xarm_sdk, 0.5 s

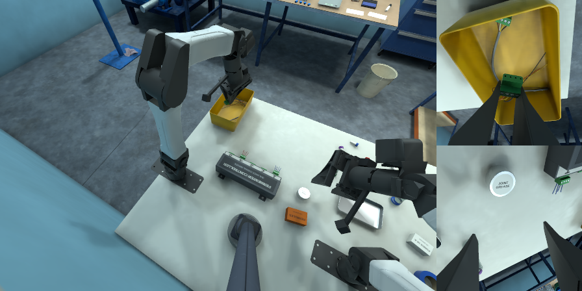R 219 -153 97, 34 41 -85, -18 91 37, 75. L 383 259 110, 23 -10 -97, 43 90 1, 19. Camera -100 34 631, 46 26 -85, 49 -87 0
right.set_servo_cartesian([218.7, -153.2, 97.1, 156.3, 22.3, -178.3])
right.set_gripper_position(850)
left.set_servo_cartesian([383.2, 259.2, 109.6, 179.7, 14.6, 154.4])
left.set_gripper_position(214)

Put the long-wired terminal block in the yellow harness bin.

right.set_servo_cartesian([218.6, -153.2, 97.1, 156.3, 22.3, -178.3])
left.set_servo_cartesian([393.7, 256.0, 32.4, 178.9, 12.5, 140.7])
left.set_gripper_position(101)
